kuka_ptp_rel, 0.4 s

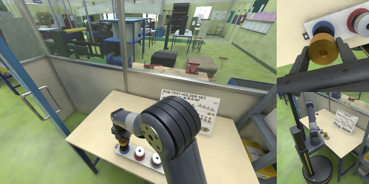R joints -59 39 88 0 54 60, 291 395 125, -1 0 -100, -1 -100 0, 55. Torso joints 534. Base. Camera 21 187 753, 74 29 -61, 37 -93 0

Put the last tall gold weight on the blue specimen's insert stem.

PTP_REL {A1 0.08, A2 0.32, A3 0.68, A4 0.00, A5 -0.99, A6 -0.08}
GRIP(46.2)
